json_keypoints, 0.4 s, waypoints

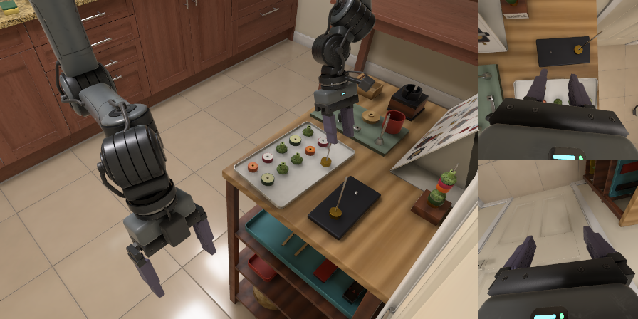R 456 -309 233, 34 0 -94, 0 100 0, 94. L 414 205 177, 42 -10 -90, -24 -97 0, 43. Base. Camera 725 -443 760, -51 49 -71, 69 72 0
{"right": {"points": [415.4, -309.3, 346.0, 455.7, -366.0, 232.8, 455.6, -252.0, 233.0]}, "left": {"points": [363.8, 217.3, 285.7, 406.2, 174.4, 177.3, 421.1, 235.4, 177.2]}, "base": [0.0, 0.0, 0.000]}

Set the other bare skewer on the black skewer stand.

{"right": {"points": [415.4, -309.2, 346.0, 455.8, -366.1, 232.9, 455.7, -252.1, 233.0]}, "left": {"points": [317.4, 256.1, 287.3, 368.6, 225.2, 178.6, 367.9, 288.0, 178.6]}, "base": [0.0, 0.2, 0.000]}
